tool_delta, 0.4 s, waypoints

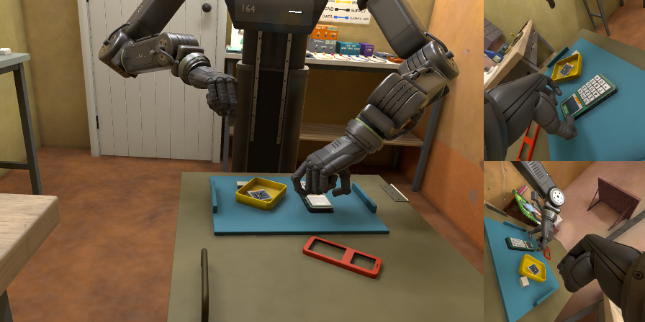R -10 201 678, 26 86 -44, 63 -49 -60, 0, tips 18 37 68, 15 40 104, 5 37 63, -9 34 56, -19 33 50. L 156 303 593, 0 100 0, 99 0 15, 28, tips 13 -12 91, 13 -67 91, 5 -37 58, -8 -34 51, -18 -33 47. Base. Camera 331, 2 38 92, 100 -6 0

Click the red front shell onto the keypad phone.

R500500500t500500500i500500500m500500500r500500500l500500500 L429494486501500446502t500502500i500498500m500501504r500501504l501501503 B500500500
